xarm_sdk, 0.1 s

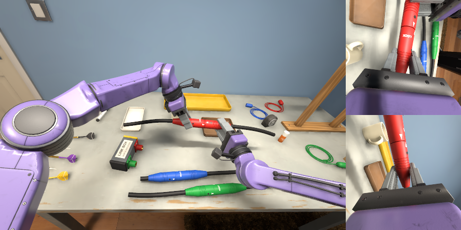R 553 -155 166, 98 21 0, 0 -2 100, 34. L 564 -27 169, -13 -48 -87, -99 8 11, 34. Base. Camera 136 65 565, 76 -5 -64, -3 -100 5
right.set_servo_cartesian([553.4, -154.6, 165.5, 89.8, -1.1, 102.1])
right.set_gripper_position(308)
left.set_servo_cartesian([564.0, -27.3, 168.7, 173.0, -29.0, -91.3])
left.set_gripper_position(309)
base.move(0.0, 0.0, 0.0)

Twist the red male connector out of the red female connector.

right.set_servo_cartesian([548.8, -153.7, 181.3, 82.3, 2.3, 103.5])
right.set_gripper_position(217)
left.set_servo_cartesian([558.6, -28.2, 187.1, 159.0, -28.4, -82.8])
left.set_gripper_position(219)
